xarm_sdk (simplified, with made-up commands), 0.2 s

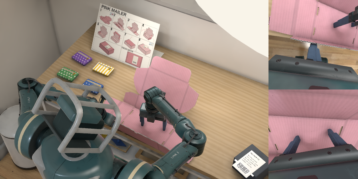R 494 -22 775, 0 0 -100, 25 -97 0, 92. L 379 122 814, 40 -17 -90, -6 -98 17, 0. Base. Camera -535 -647 2340, 55 39 -74, 53 -85 -5
right.set_servo_cartesian([493.6, -22.2, 774.9, 179.9, -0.1, 14.8])
right.set_gripper_position(707)
left.set_servo_cartesian([379.5, 121.8, 813.6, 169.5, -23.9, 1.1])
left.set_gripper_position(0)
base.move(0.0, 0.0, 0.0)

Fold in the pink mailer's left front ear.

right.set_servo_cartesian([494.3, -26.9, 771.7, 186.1, -8.0, 14.3])
right.set_gripper_position(709)
left.set_servo_cartesian([359.6, 165.2, 805.0, 164.4, -15.8, 0.8])
left.set_gripper_position(3)
base.move(-0.1, 0.0, 0.0)
